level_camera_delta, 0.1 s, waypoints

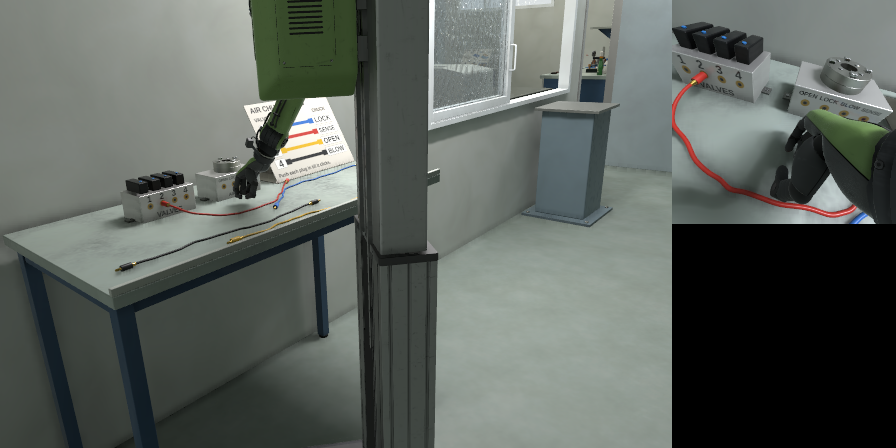R -301 463 1615, -13 92 -36, -67 18 72, 14, tips 17 27 106, 18 67 107, 6 44 74, -10 40 66. Base. Camera 1343, -1 32 95, 100 4 0

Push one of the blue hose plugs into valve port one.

R540501499494472508499t500500500i500499501m500500499r500500499 B500500500
